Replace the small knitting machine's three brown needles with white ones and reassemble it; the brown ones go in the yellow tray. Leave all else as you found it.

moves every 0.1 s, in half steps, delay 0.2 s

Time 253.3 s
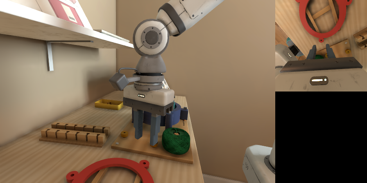C513 R508552330500600500420500560034e583439332

R500506500
hold
hold
hold
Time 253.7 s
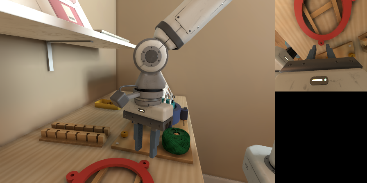C513 R508558330500600500420500560034e579440332

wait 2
R502510501
R502522501502500501500
R500534500
R500540500
R500534500
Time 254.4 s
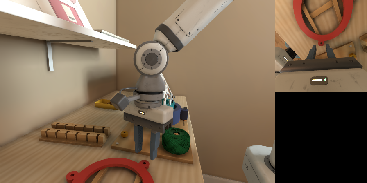C513 R508560330500600500420500560034e578441332

R502524501
R500510500499500502500
R500504500
hold
